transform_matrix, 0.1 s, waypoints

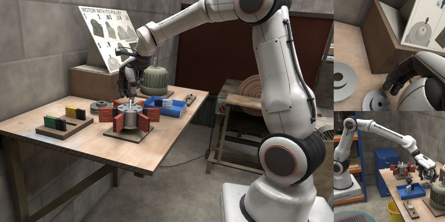R 579 -434 856, 0 0 -100, 62 -79 0, 49, tips 21 31 176, 34 102 178, 9 102 178, -14 57 94, -31 55 84. Base. Camera 298 549 1185, 10 -93 -35, -99 -14 8
matrix: 0.788 0.615 0.002 0.579 0.615 -0.788 0.002 -0.434 0.003 -0.001 -1.000 0.856; gripper: 0.049; thumb: 0.021 0.031 0.176; index: 0.034 0.102 0.178; middle: 0.009 0.102 0.178; ring: -0.014 0.057 0.094; little: -0.031 0.055 0.084
base: 0.000 0.000 0.000

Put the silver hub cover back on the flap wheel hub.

matrix: 0.790 0.613 0.002 0.578 0.613 -0.790 -0.002 -0.433 0.000 0.003 -1.000 0.843; little: -0.030 0.055 0.084
